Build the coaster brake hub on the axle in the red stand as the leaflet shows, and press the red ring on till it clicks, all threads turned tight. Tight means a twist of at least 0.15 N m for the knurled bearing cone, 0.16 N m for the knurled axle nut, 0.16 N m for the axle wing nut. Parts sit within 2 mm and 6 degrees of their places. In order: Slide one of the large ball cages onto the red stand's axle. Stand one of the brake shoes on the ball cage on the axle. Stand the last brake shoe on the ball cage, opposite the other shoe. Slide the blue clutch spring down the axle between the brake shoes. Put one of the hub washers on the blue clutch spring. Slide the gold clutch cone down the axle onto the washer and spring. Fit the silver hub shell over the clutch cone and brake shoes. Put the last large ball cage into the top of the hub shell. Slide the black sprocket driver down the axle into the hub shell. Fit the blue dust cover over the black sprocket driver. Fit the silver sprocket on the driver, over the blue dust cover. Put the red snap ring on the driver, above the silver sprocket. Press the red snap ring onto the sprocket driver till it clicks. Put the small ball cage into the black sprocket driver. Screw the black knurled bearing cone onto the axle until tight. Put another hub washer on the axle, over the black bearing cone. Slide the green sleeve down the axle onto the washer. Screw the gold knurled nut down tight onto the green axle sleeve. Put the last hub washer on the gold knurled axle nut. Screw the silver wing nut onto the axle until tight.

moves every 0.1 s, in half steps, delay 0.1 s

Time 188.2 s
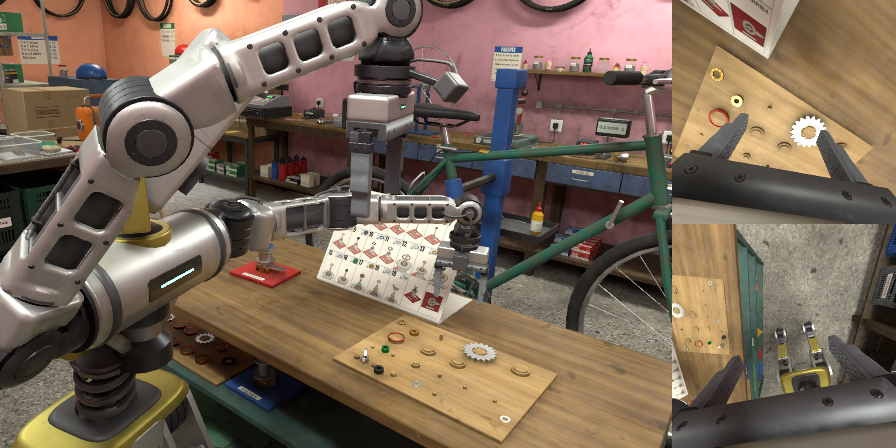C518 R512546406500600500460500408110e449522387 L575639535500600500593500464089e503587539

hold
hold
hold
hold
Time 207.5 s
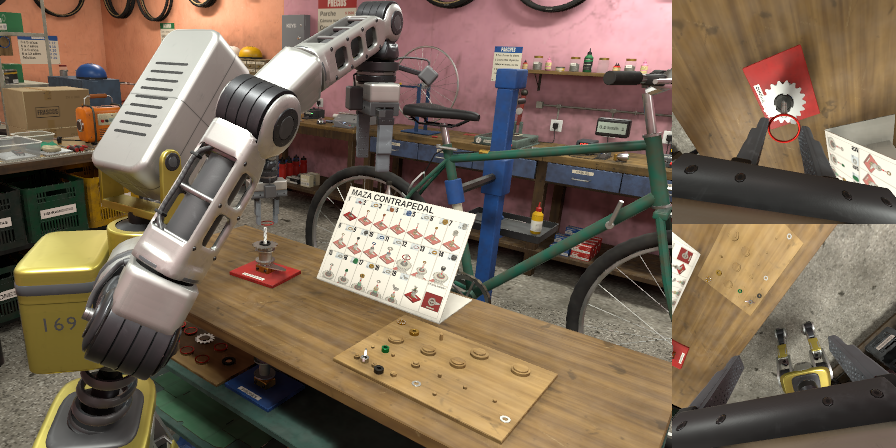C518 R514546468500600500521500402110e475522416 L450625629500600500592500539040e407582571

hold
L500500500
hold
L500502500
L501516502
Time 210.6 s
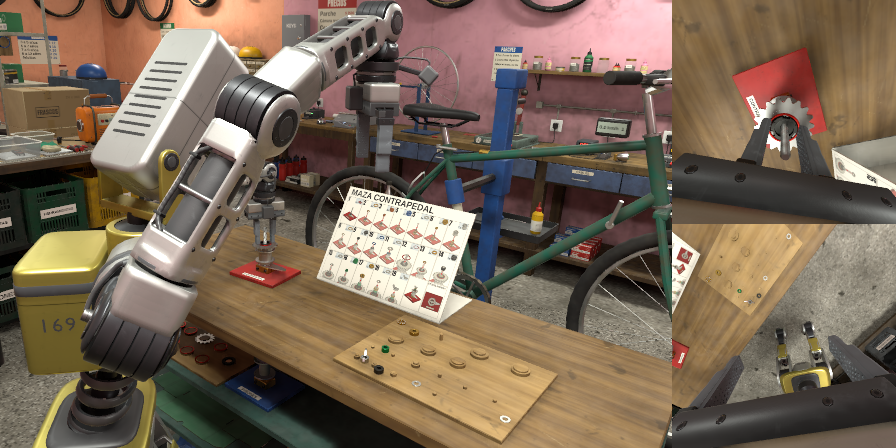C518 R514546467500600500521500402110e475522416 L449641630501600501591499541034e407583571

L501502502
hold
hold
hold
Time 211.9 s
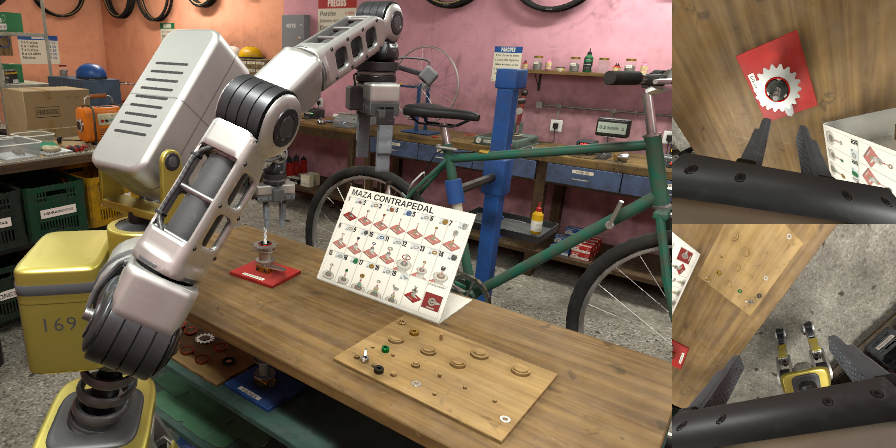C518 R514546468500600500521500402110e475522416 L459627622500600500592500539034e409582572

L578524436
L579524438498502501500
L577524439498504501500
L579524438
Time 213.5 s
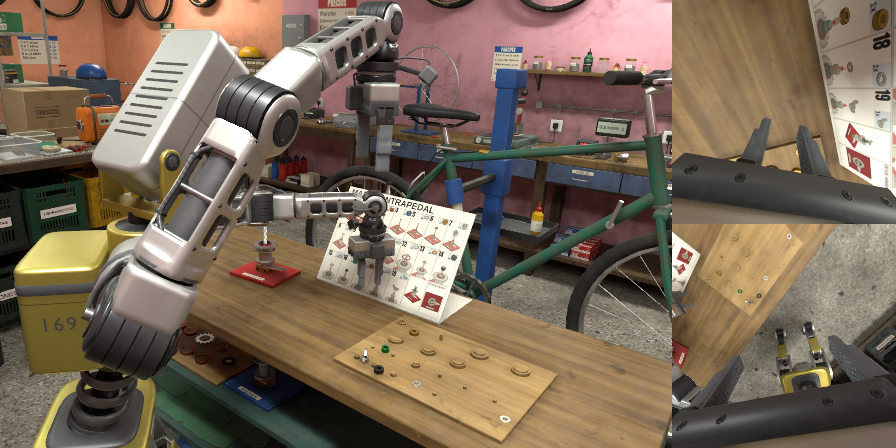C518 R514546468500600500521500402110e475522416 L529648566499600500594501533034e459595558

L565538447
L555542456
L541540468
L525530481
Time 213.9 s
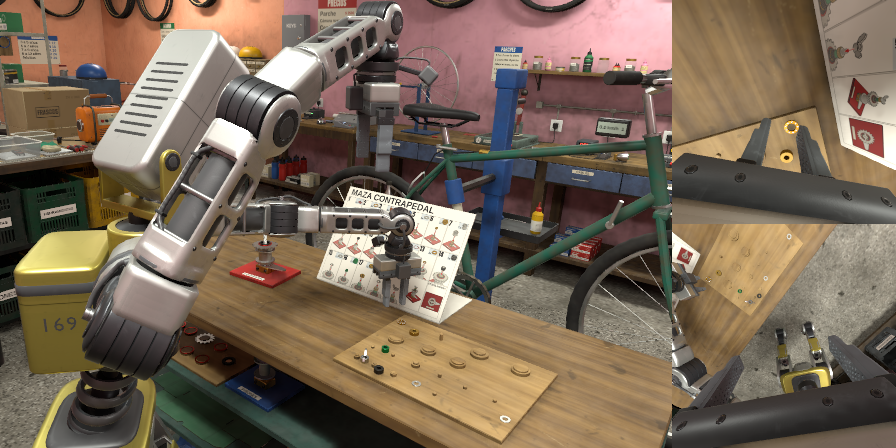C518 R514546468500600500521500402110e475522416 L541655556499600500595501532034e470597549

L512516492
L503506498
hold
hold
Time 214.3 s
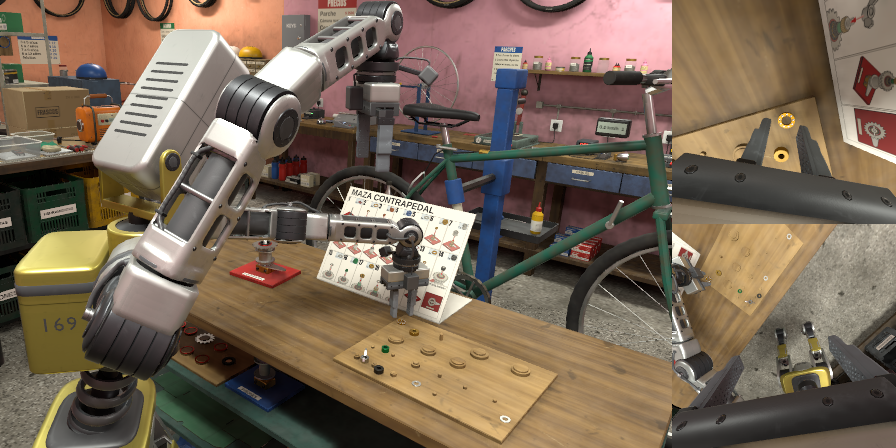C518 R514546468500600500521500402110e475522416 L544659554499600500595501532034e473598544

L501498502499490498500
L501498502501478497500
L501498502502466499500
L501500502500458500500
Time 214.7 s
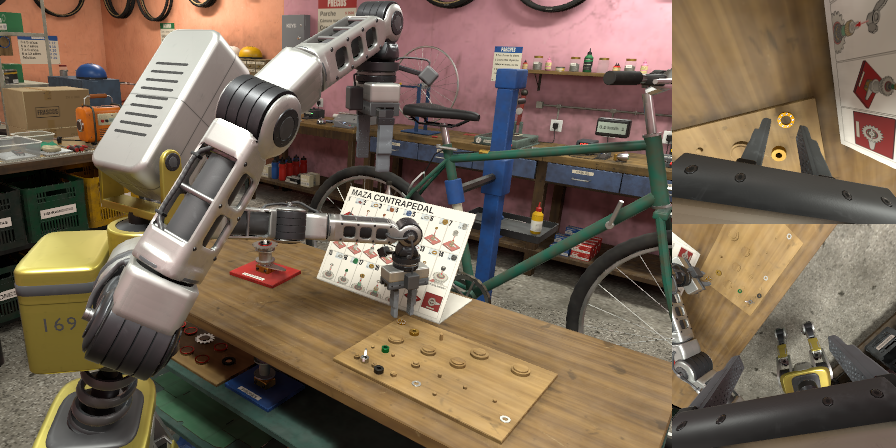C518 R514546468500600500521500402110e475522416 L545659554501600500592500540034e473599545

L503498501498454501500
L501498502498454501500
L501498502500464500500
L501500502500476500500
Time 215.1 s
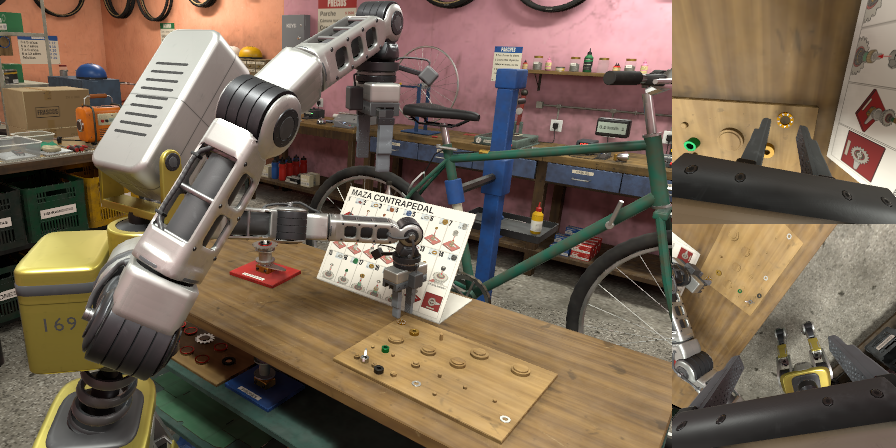C518 R514546468500600500521500402110e475522416 L545659554500600499574500567034e474598544

hold
hold
L500500500502500499500
hold
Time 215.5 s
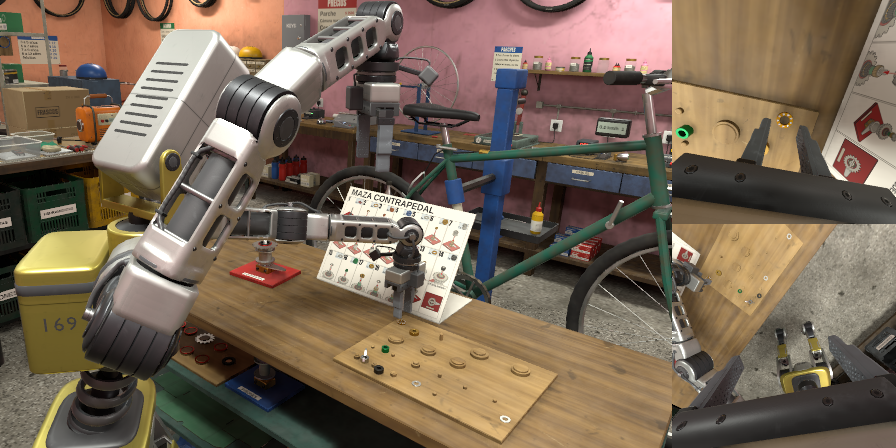C518 R514546468500600500521500402110e475522416 L545659554500600499566500575034e474598544

L498500501500500500500
L500502500
L501516502
L500530500
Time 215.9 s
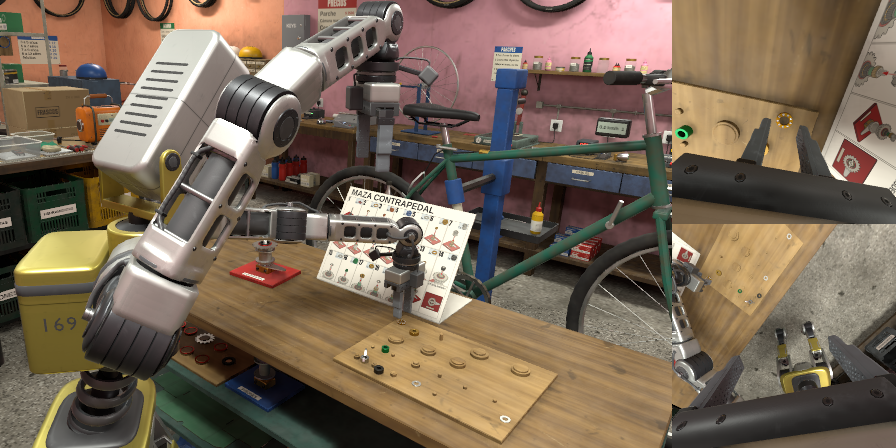C518 R514546468500600500521500402110e475522416 L545659554500600500566500575034e473599544

L498530501
L500518500
L500508500
hold
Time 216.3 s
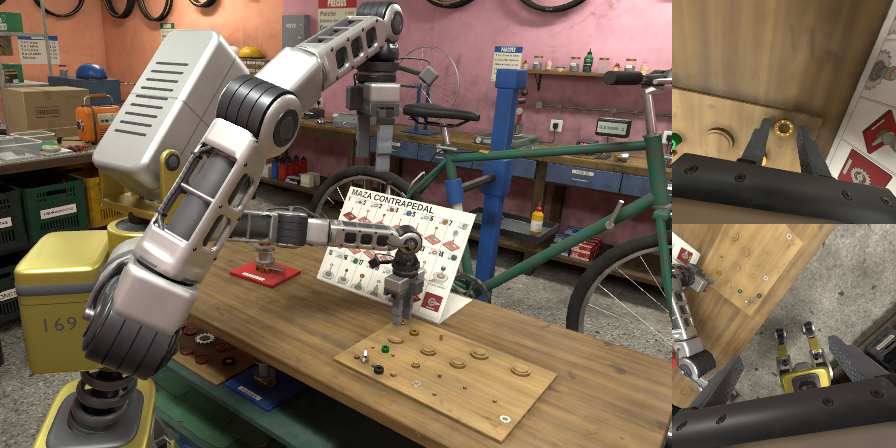C518 R514546468500600500521500402110e475522416 L545664554500600500566500575034e474601543

hold
L500500500500500500466
hold
hold
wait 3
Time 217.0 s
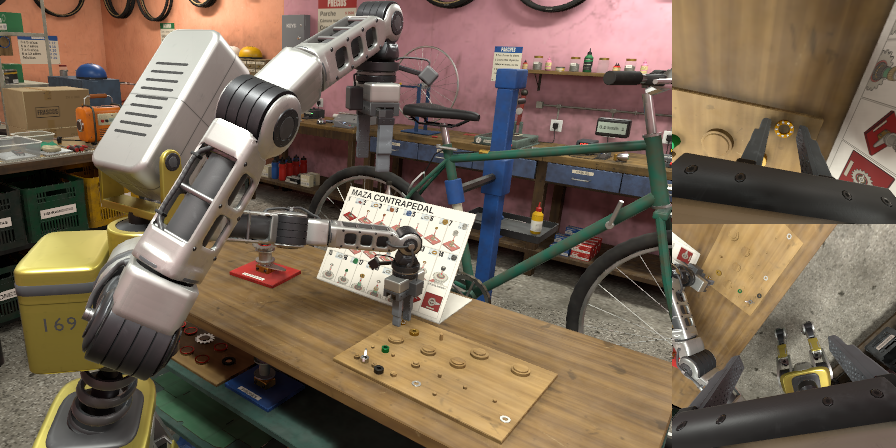C518 R514546468500600500521500402110e475522416 L545665554500600500566500575030e474601543

hold
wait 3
L500476500
L501450502
L499422503
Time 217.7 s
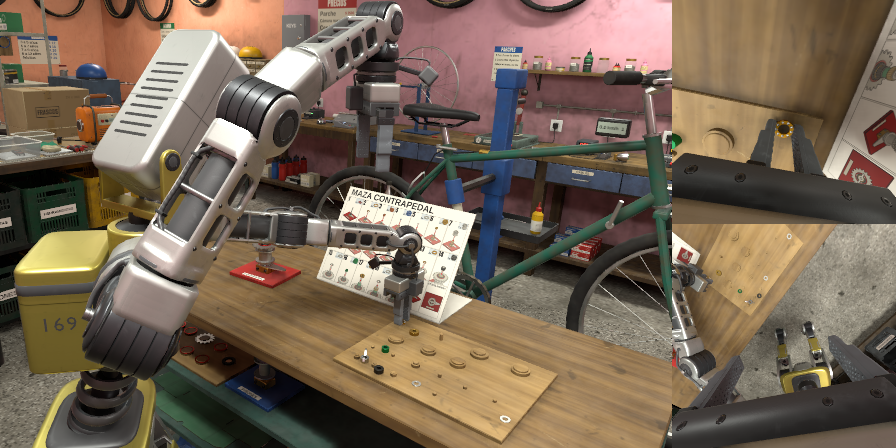C518 R514546468500600500521500402110e475522416 L545663554500600500566500575022e474600543

L495406503
L485398510498498501500
L475400519498496501500
L459412532500496500500
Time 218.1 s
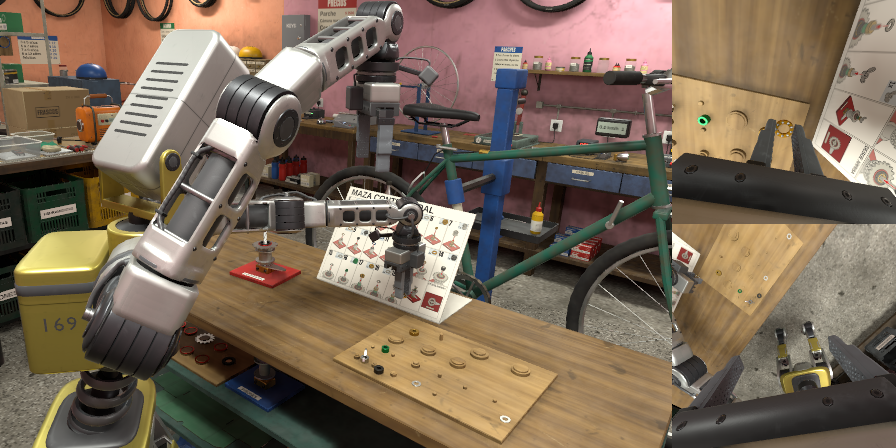C518 R514546468500600500521500402110e475522416 L544644556501600500566500575022e472592548

L445426544501494502500
L431446556498492501500
L423464561498492501500
L418482564500492500500
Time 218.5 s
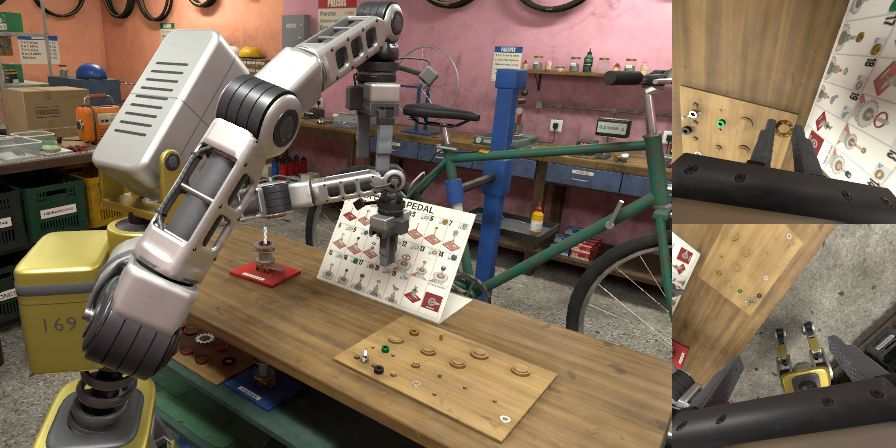C518 R514546468500600500521500402110e475522416 L532627565500600500562500578022e462587557

L416492566500492500500
L415498567501492502500
L415500567499490503500
L416502566498490501500
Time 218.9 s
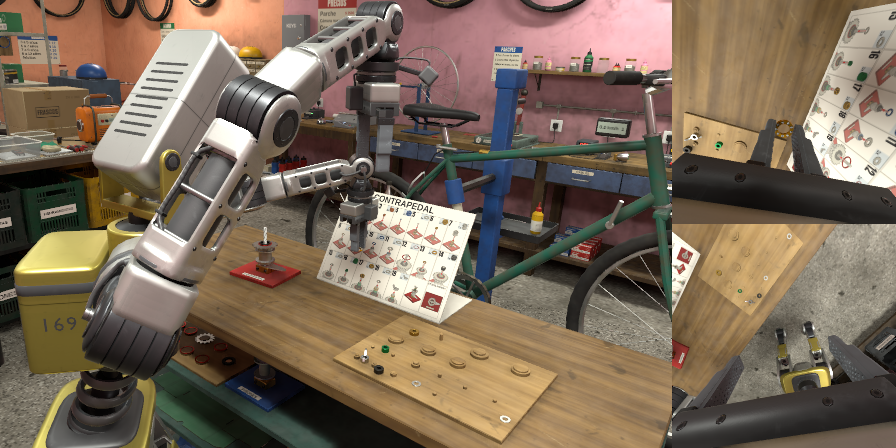C518 R514546468500600500521500402110e475522416 L514625579500600500557500582022e445586567

L415502567500492500500
L415500567500492500500
L417500567500490500500
L417500567500490500500
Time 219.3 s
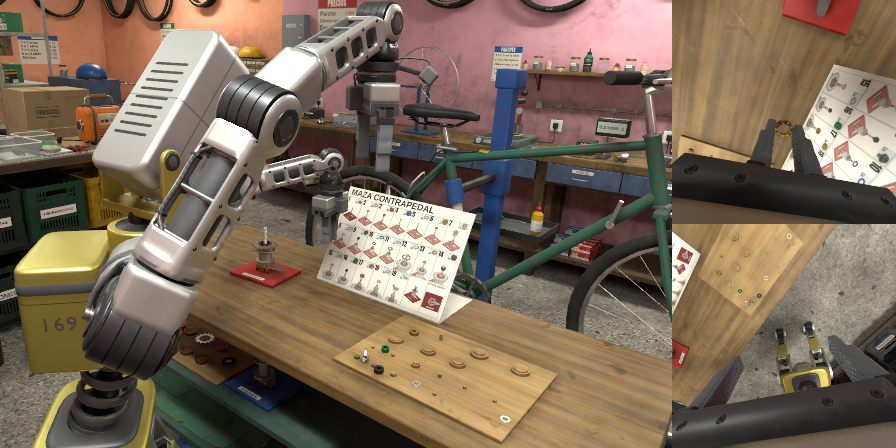C518 R514546468500600500521500402110e475522416 L495625593500600500551500586022e428586571

L415500567501492502500
L415500567501492502500
L416500566500492500500
L416500566500490500500
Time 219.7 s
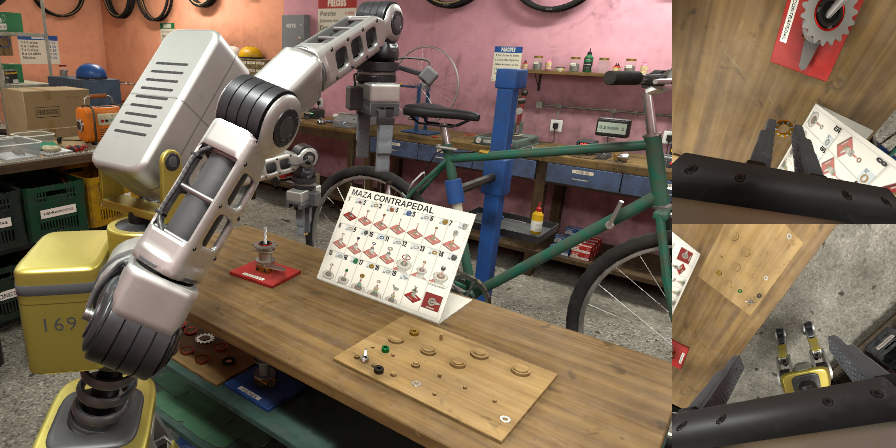C518 R514546468500600500521500402110e475522416 L477625608500600500545500589022e416584572

L416500568500490500500
L419500566501492502500
L425500560501492502500
L439500546
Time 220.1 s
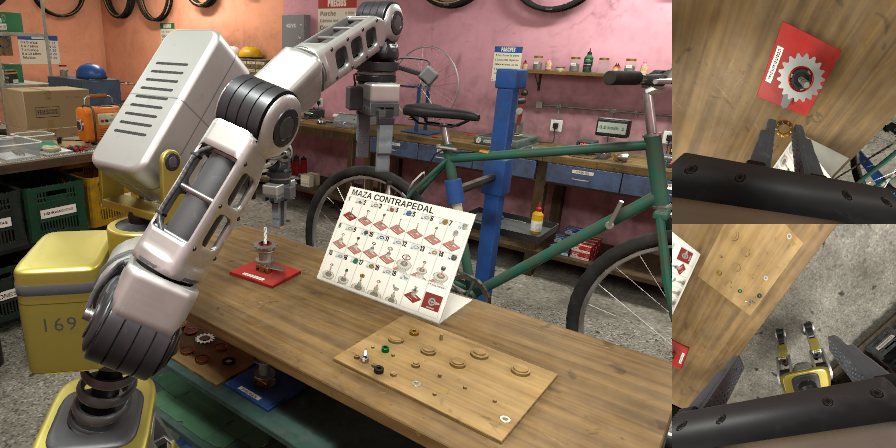C518 R514546468500600500521500402110e475522416 L459625623500600499539501592022e409582572

L459500532502496499500
L479500516
hold
hold
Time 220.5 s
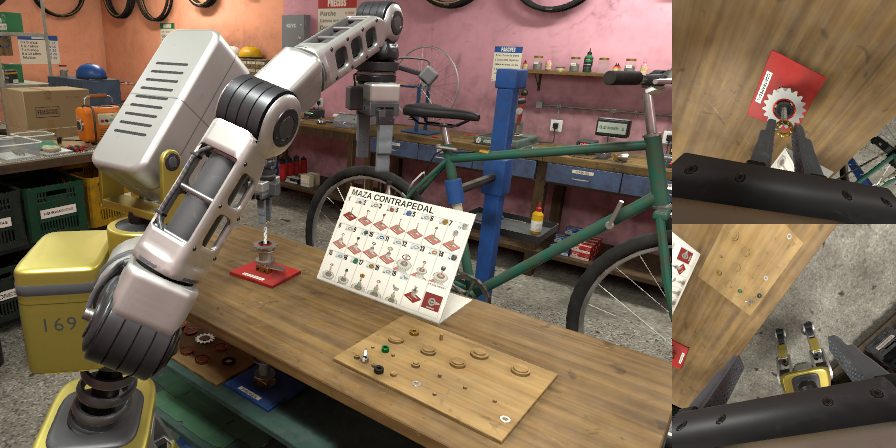C518 R514546468500600500521500402110e475522416 L449625630500600500536500593022e408582572

hold
L503522501
L503542501
L500554500
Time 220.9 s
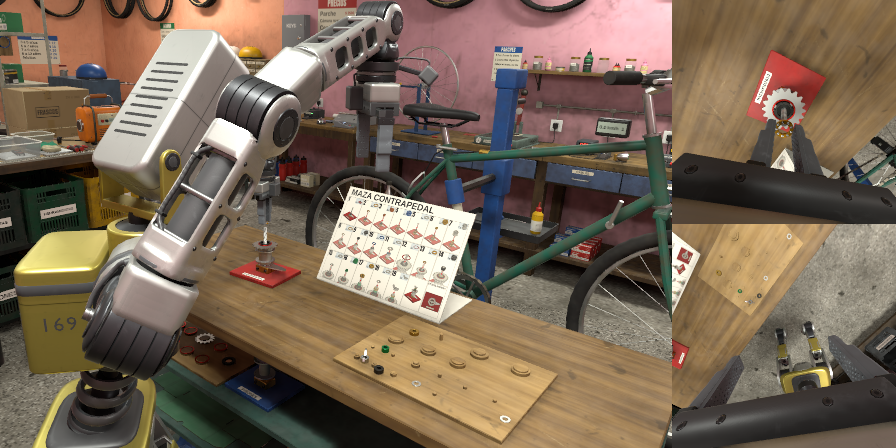C518 R514546468500600500521500402110e475522416 L449628630500600500536500593022e408582572

L500554500
L500542500
L500526500
L500512500
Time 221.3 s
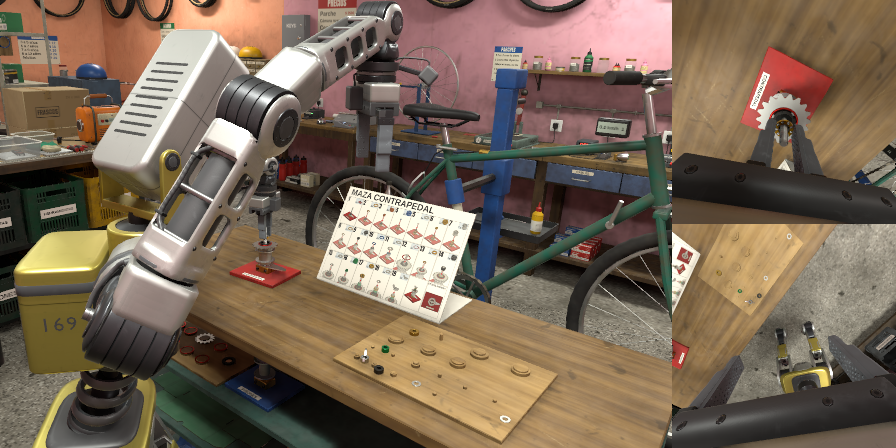C518 R514546468500600500521500402110e475522416 L449638630500600500536500593022e407583571

hold
hold
L500500500
L499502498
hold
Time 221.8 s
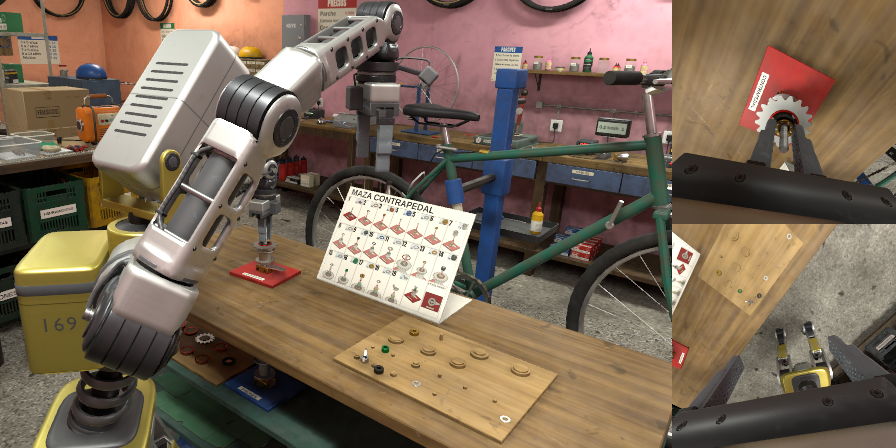C518 R514546468500600500521500402110e475522416 L449639630500600500536500593022e407583571

L500502500
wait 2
L500504500
L500510500
hold
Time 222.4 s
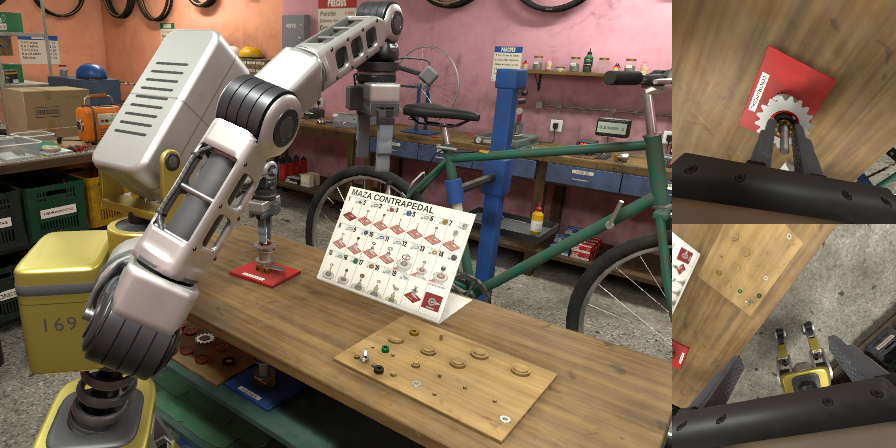C518 R514546468500600500521500402110e475522416 L449640630500600500536500593022e407583571

hold
hold
L500500500500500500514
hold
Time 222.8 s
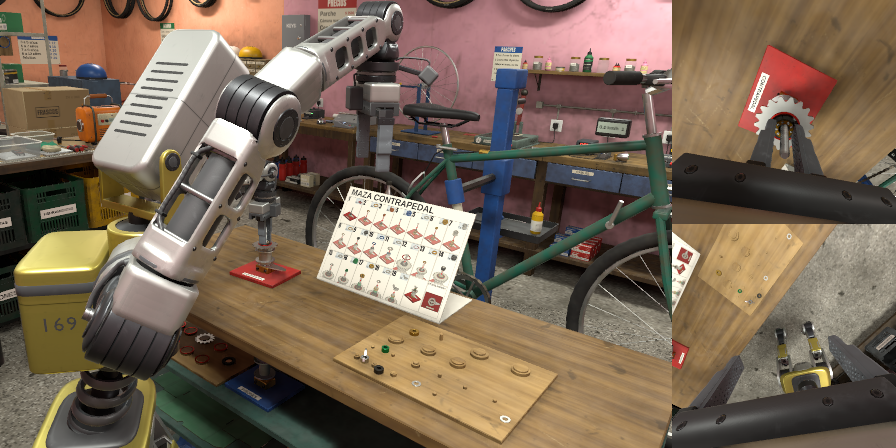C518 R514546468500600500521500402110e475522416 L449641630500600500536500593022e407583571

hold
hold
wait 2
L500478500
L501452497
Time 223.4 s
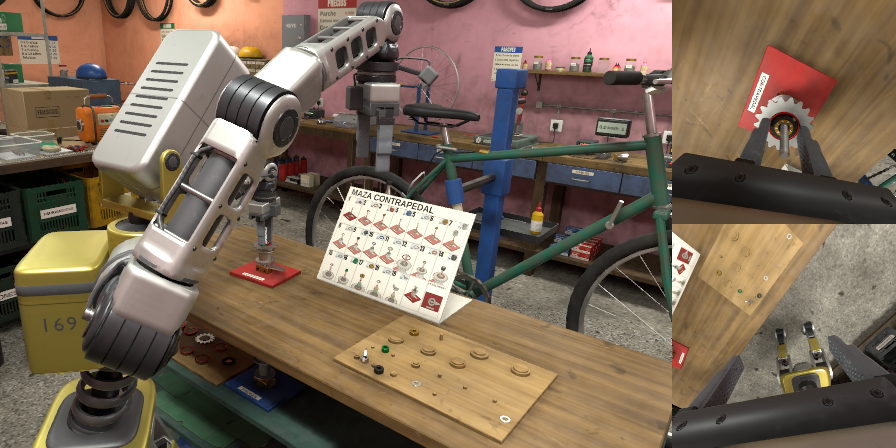C518 R514546468500600500521500402110e475522416 L449639630500600500536500593036e407583571

L504426492
L513418479498504501497
L530444451498510501500
L544480422500514500500
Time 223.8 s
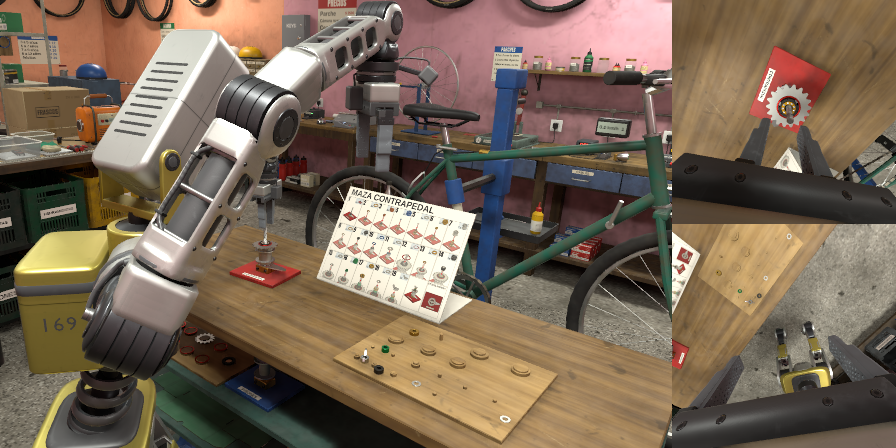C518 R514546468500600500521500402110e475522416 L453624625500600500540500592036e406581571

L550506409500516500500
L552516405498516501500
L554522404498516501500
L555522406499516498500
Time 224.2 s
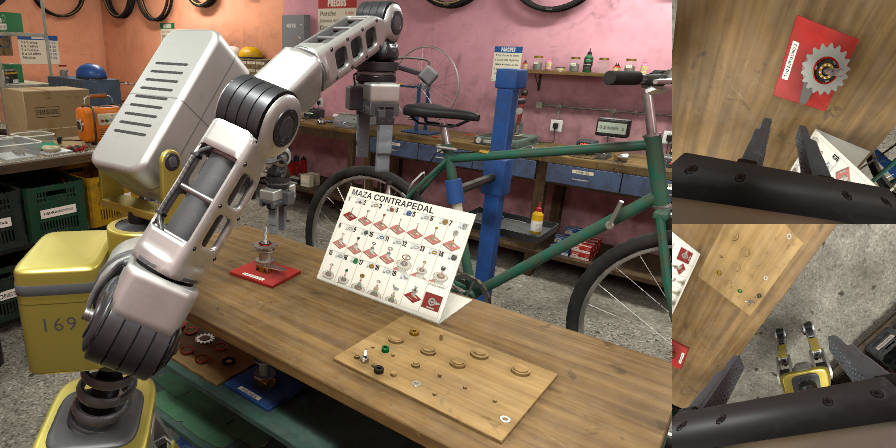C518 R514546468500600500521500402110e475522416 L464627605499600501550500586033e401580570

L553520407497516499500
L553520407497516499500
L553520407499518498500
L553520407499518498500
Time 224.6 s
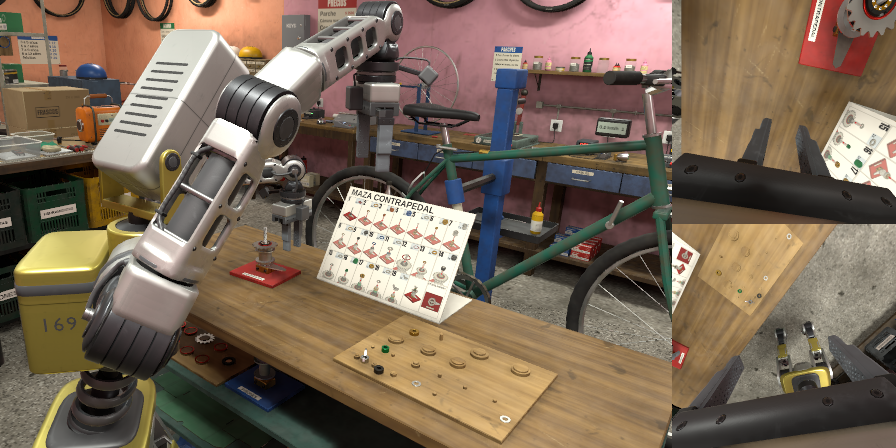C518 R514546468500600500521500402110e475522416 L474630587500600500559500581033e403581571

L553520407500516500500
Re500498500 L553520407498516501500e551514504
L553520407498516501500
L554516408499516498500
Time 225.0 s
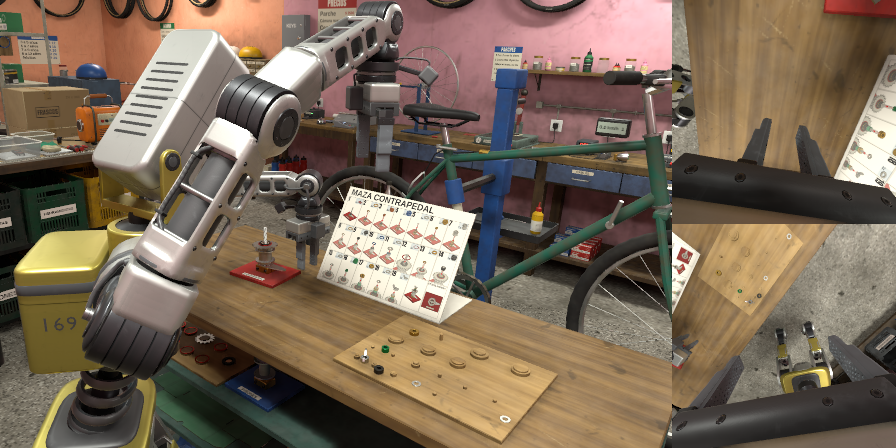C518 R514546468500600500521500402110e475522416 L485635567500600500569500572033e412584572

L552520408500516500500
L553520410500518500500
L553520410500518500500
L553520407499516498500
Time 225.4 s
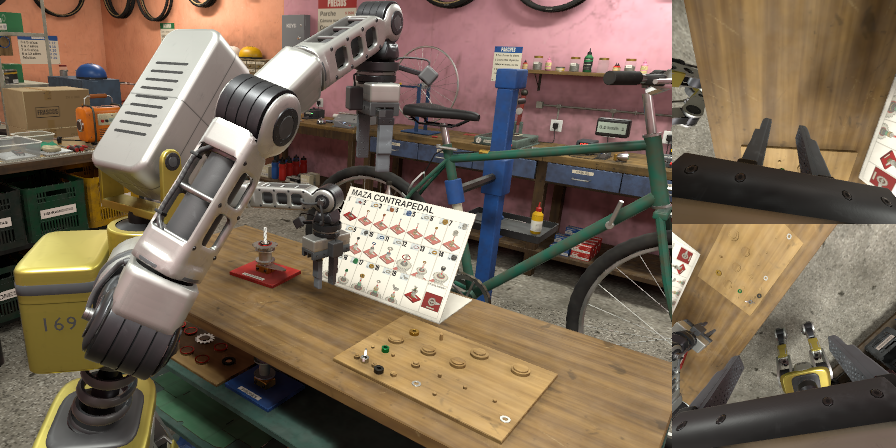C518 R514546468500600500521500402110e475522416 L497639547499600500578500563033e427588571

L553518407499516498500
L552518408498516501500
L553520410500516500500
L553520410499516498500
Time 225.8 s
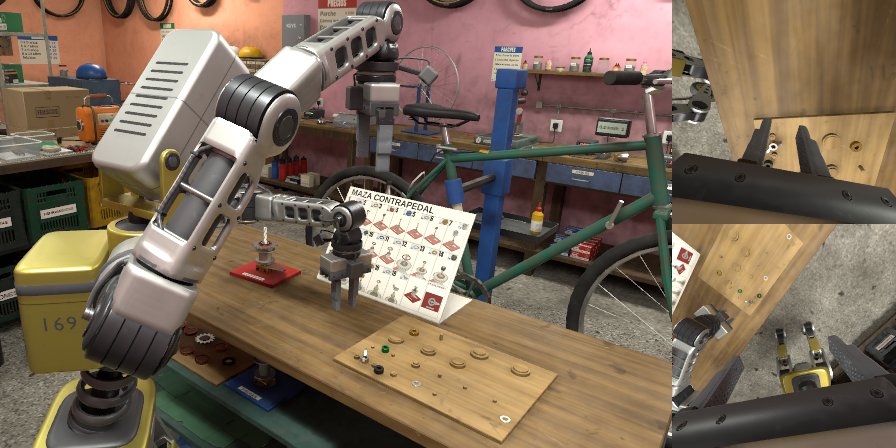C518 R514546468500600500521500402110e475522416 L510644524499600500586501552033e450595563

L553522410499516498500e578512451
L551528411500514500500
L545534420500512500500
L538542431499508498500
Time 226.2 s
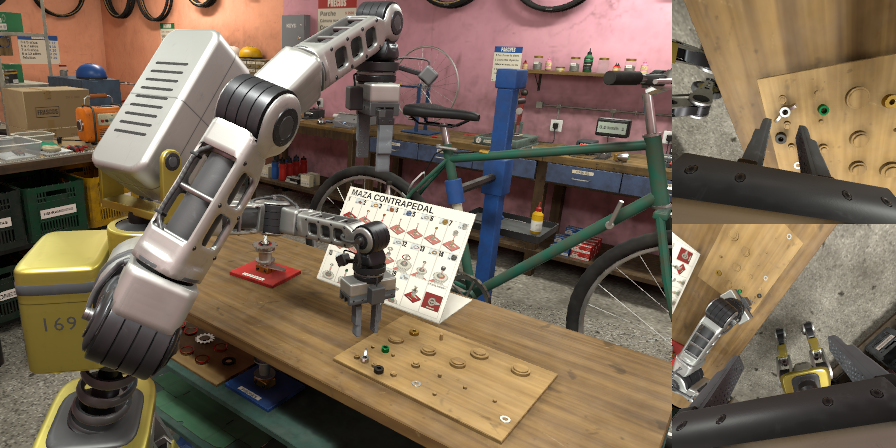C518 R514546468500600500521500402110e475522416 L520649507499600500590501543033e463597555

L530540451499504498500
L519532468
L509518484
hold
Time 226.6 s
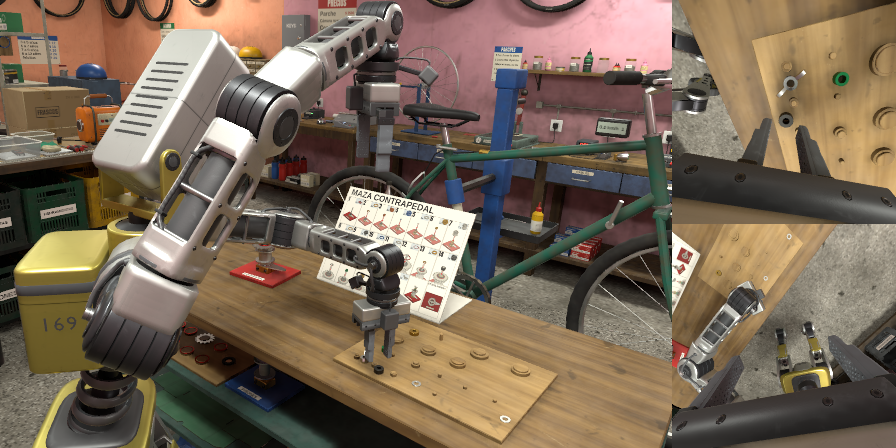C518 R514546468500600500521500402110e475522416 L525656497500600500591501540033e471602545

hold
hold
L500500500500522500500
L500500500500546500500
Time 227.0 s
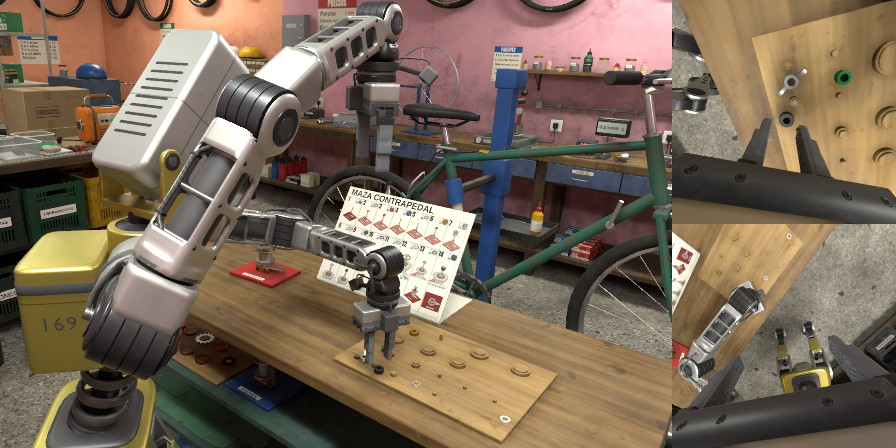C518 R514546468500600500521500402110e475522416 L525657497500600499592500539033e472602545

L501500502500570500500
L501500502500588500500
L501500502500598500500
L500500500500602500500
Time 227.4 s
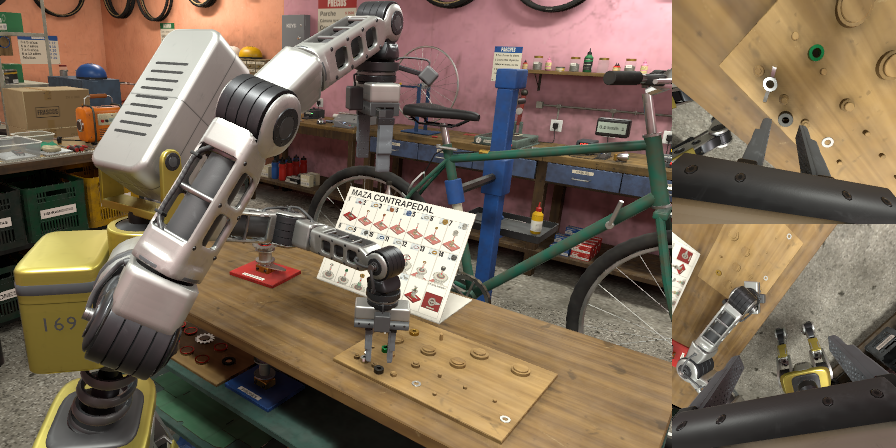C518 R514546468500600500521500402110e475522416 L525657497500600500599500483033e472601545

L501500502500602500500
L501500502499602498500
L500500500499602498500
L500500500500604500500
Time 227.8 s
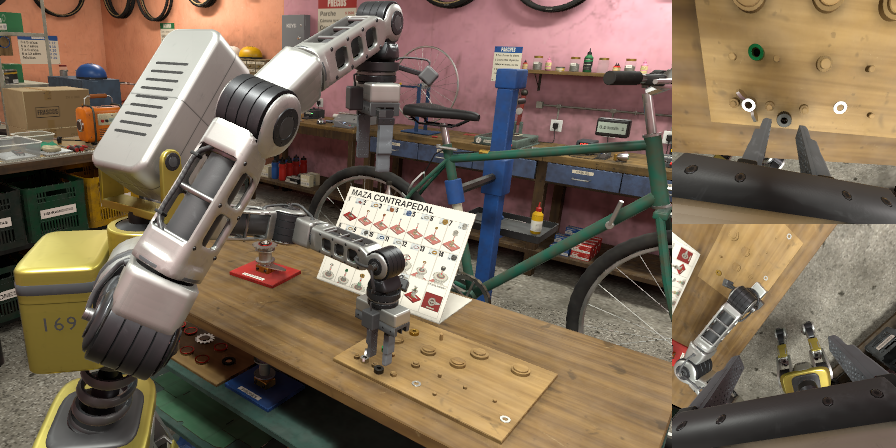C518 R514546468500600500521500402110e475522416 L526657497500600500559500420033e472599545

L503498501500604500500
L503500501500602500500
L500500500500598500500
L500500500500592500500
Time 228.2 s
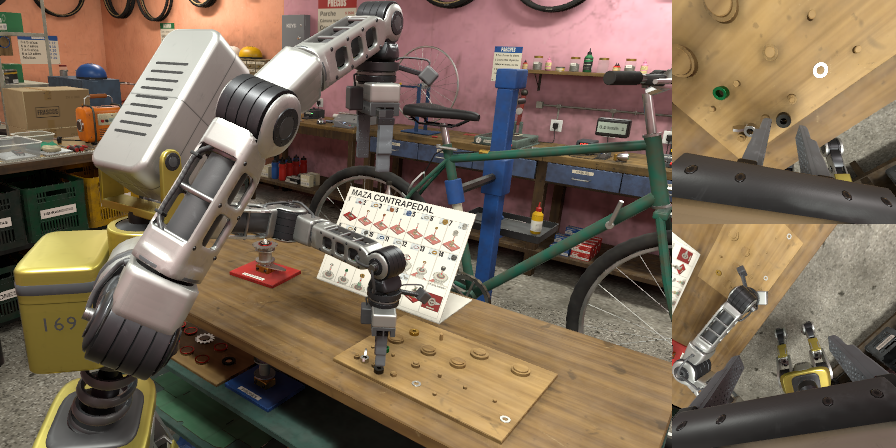C518 R514546468500600500521500402110e475522416 L526657497499600500478500402033e473597545

L501500502499574498500
L501500502499550498500
L500500500500526500500
hold
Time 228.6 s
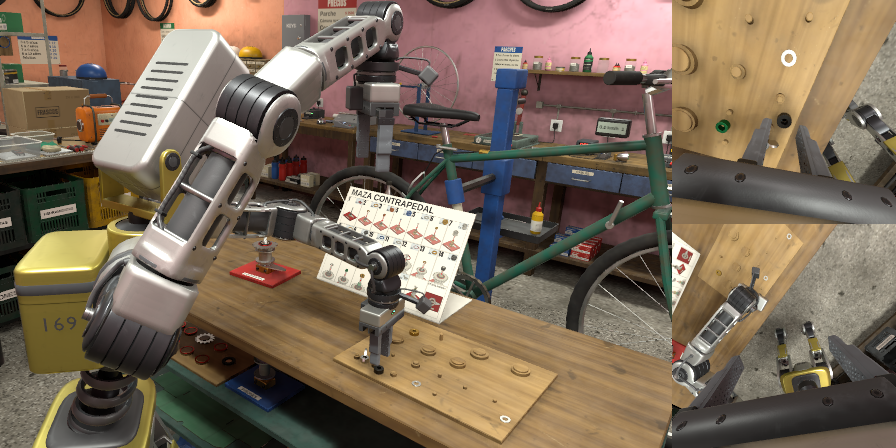C518 R514546468500600500521500402110e475522416 L526657498500600500442500418033e472596546

hold
hold
L498514501
L498528501
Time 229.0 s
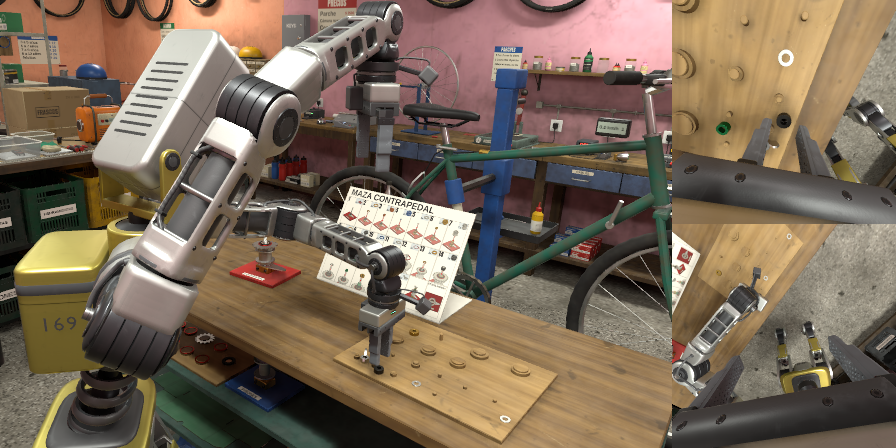C518 R514546468500600500521500402110e475522416 L526657497500600500441500419033e473596546

L498530501
L500524500
L500518500
L500512500
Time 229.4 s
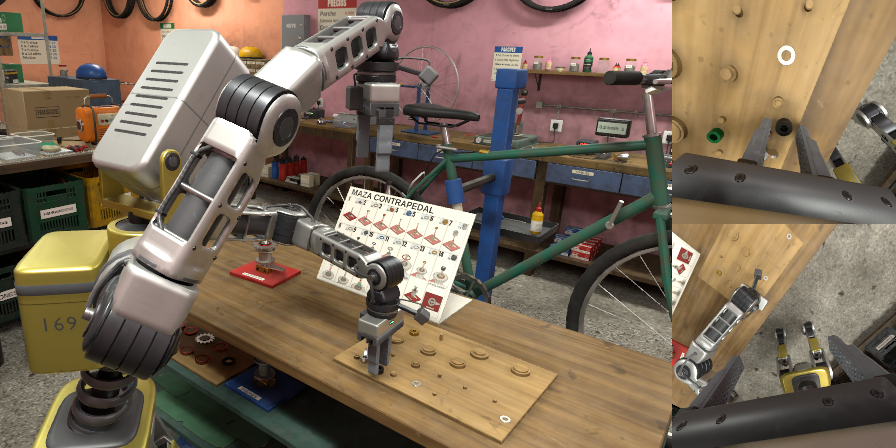C518 R514546468500600500521500402110e475522416 L526663498500600500441500419033e472599545

hold
hold
L500500500500500500467
hold
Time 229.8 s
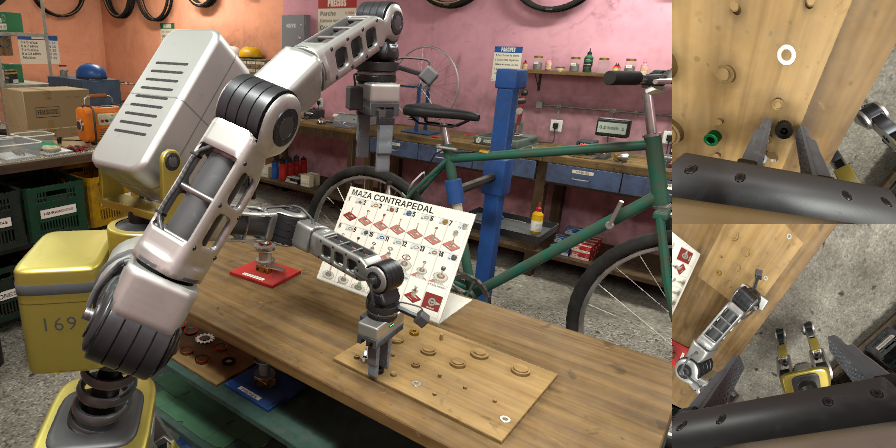C518 R514546468500600500521500402110e475522416 L526664498500600500441500419031e472600545

hold
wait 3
L500478500e504482502
L500452500
L501422502
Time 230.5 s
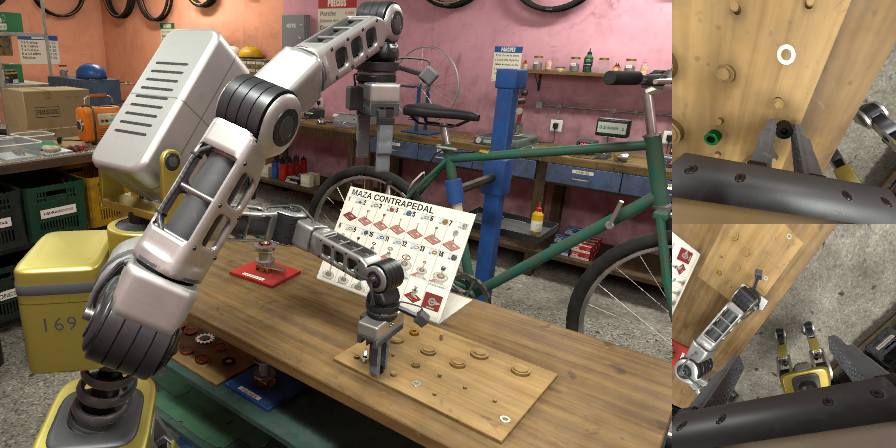C518 R514546468500600500521500402110e475522416 L526662497500600500441500419021e472598545

L498406504500496500500
L492398513500486500500
L484400527501476502500
L475410546501462502500
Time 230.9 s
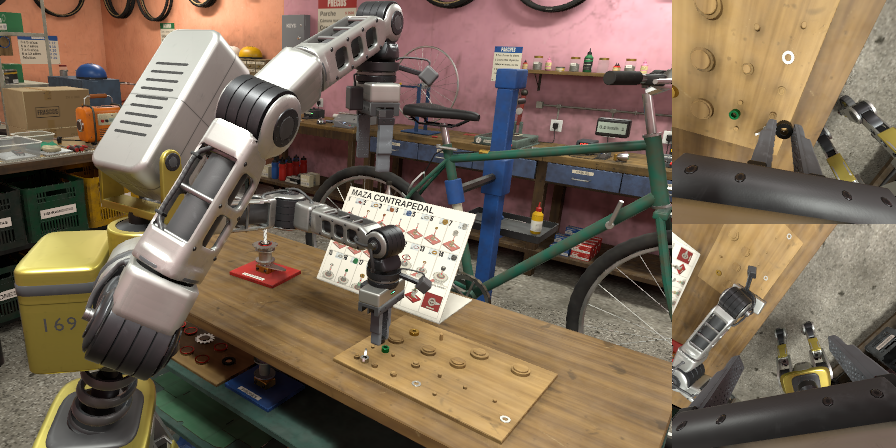C518 R514546468500600500521500402110e475522416 L525643499500600500445500416021e472590548

L465424562500446500500
L456444575500432500500
L451462585500424500500
L449482589499422503500
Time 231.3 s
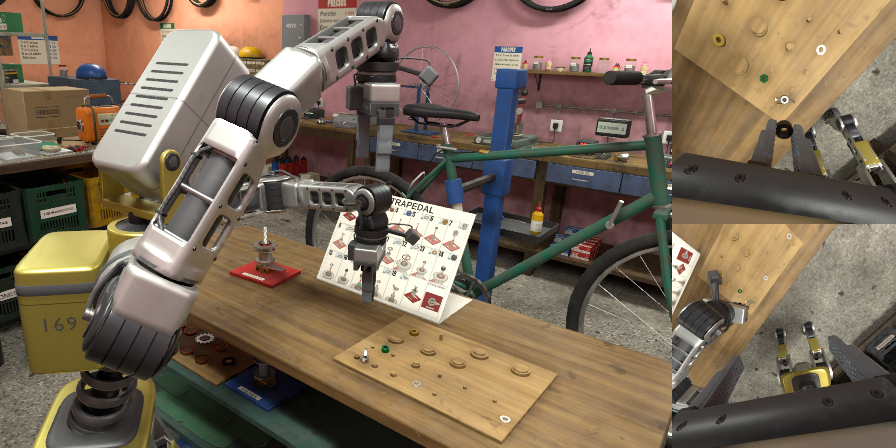C518 R514546468500600500521500402110e475522416 L518626512501600500481500402021e463583557

L449492589499420503500
L448498588500418500500
L447500590500418500500
L447502590501418502500
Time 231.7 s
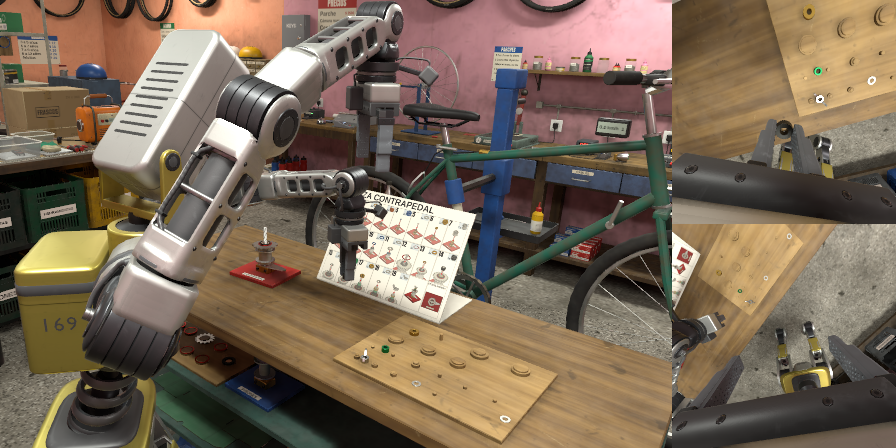C518 R514546468500600500521500402110e475522416 L507624531500600500540499408021e445582567

L447502590501420502500
L447500590501420502500
L448498592500418500500
L450500591500418500500
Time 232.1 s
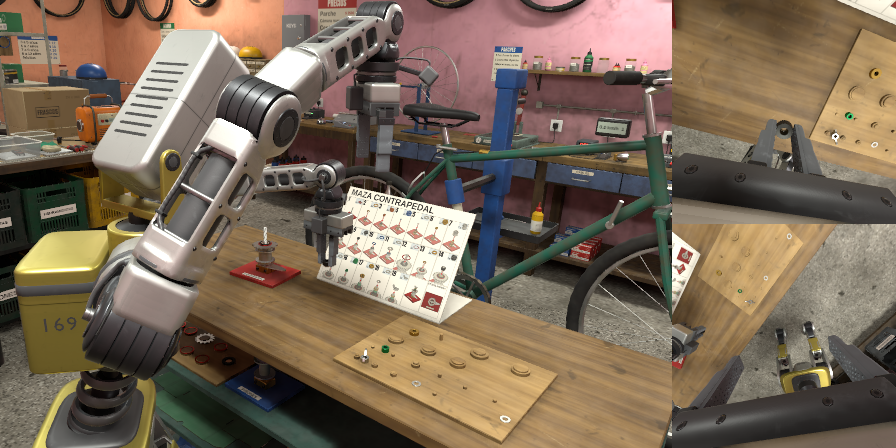C518 R514546468500600500521500402110e475522416 L495624551500600500586500449021e427583572

L449500589501420502500
L449500589501420502500
L447500590500420500500
L447500590500418500500
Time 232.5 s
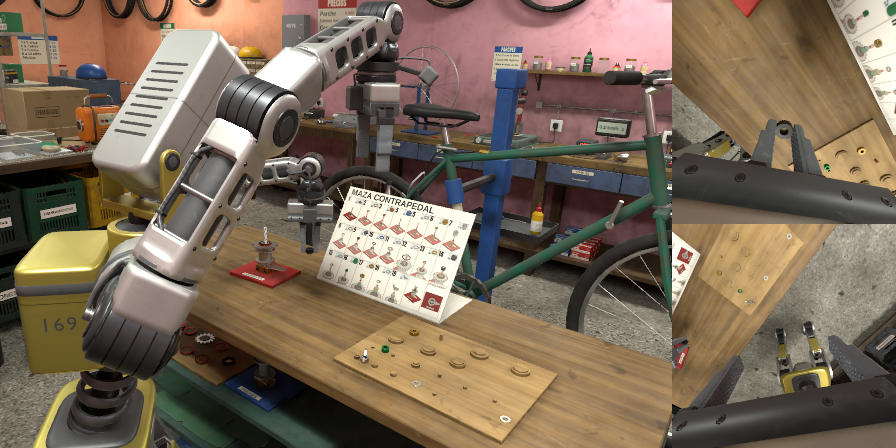C518 R514546468500600500521500402110e475522416 L484624571500600500600500508021e413582572

L449500589503418501500
L449500589503420501500
L447500590500420500500
L447500590500420500500
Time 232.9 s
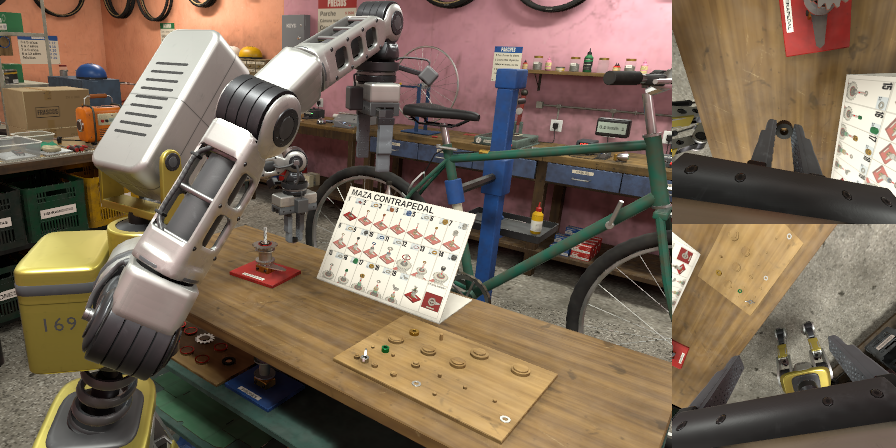C518 R514546468500600500521500402110e475522416 L472624590500600500577500564021e404581571

L449500589500420500500
L449500589501420502500
L449500589501420502500
L451500588503422501500
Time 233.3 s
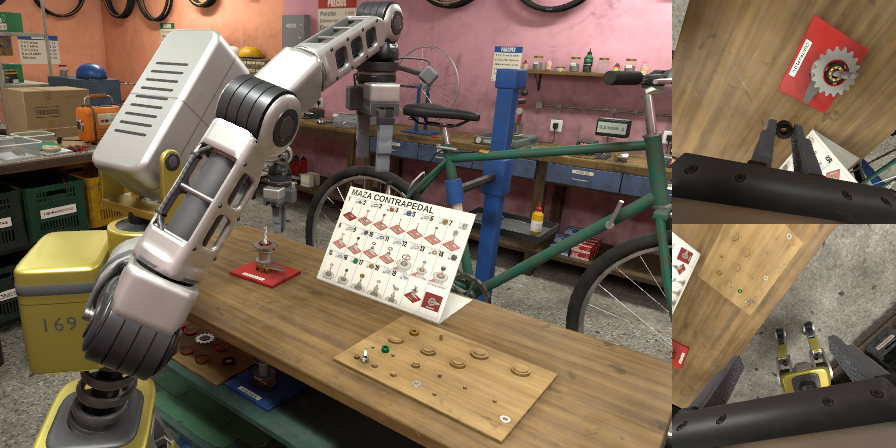C518 R514546468500600500521500402110e475522416 L461624610500600499526501597021e402581571

L453500582503426501500
L465500562500444500500
L476500543500462500500
L490498521503480501500
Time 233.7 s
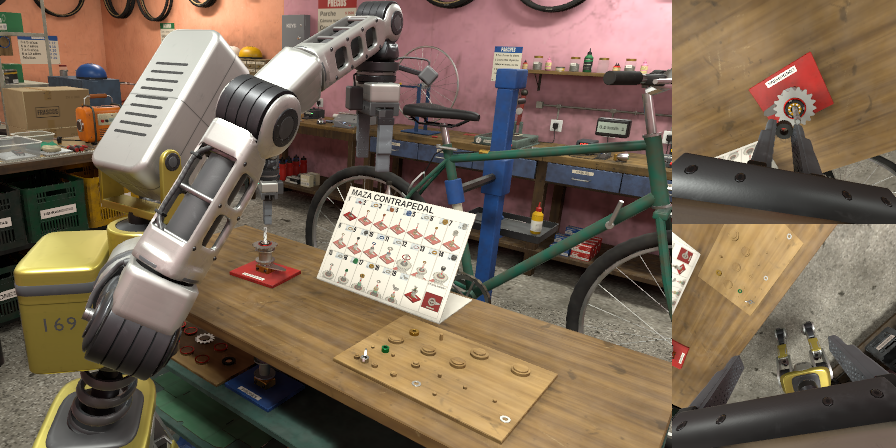C518 R514546468500600500521500402110e475522416 L450624628500600499470501595021e408582572

L498498508
hold
L502500499
hold
